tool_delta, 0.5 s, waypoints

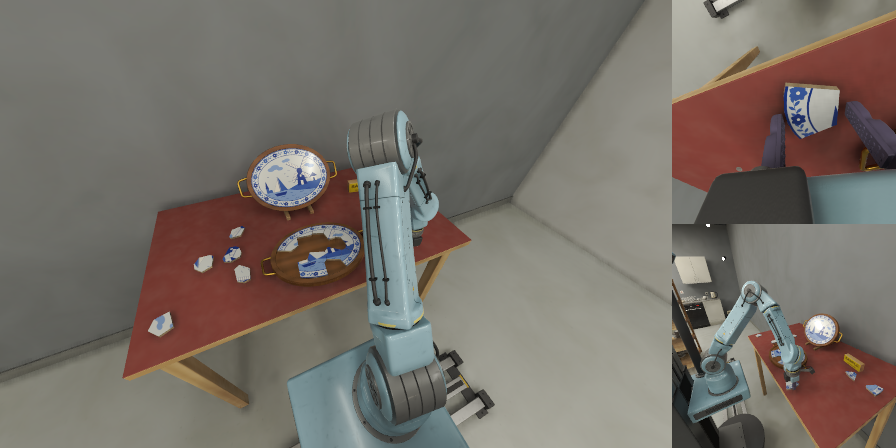R 242 605 503, 0 100 0, -96 0 -28, 61. Base. Camera 626, 0 70 72, 100 0 0

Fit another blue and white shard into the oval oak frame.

R500501496500500500488 B500499500
